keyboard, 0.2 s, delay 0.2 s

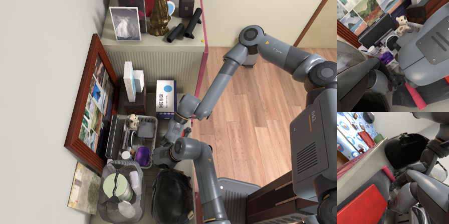R 6 936 390, -45 89 -3, -18 -12 -98, 12, tips 17 27 124, 25 69 125, 6 44 75, -13 40 67. L -1 922 310, 14 99 -1, 98 -14 -11, 0, tips 15 -41 124, 24 -49 125, 6 -48 125, -13 -47 121. Camera 2058, 1 86 51, 100 -2 0

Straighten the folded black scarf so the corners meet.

R> s1 q1 x1 index 0 -3 0 L> d1 f2
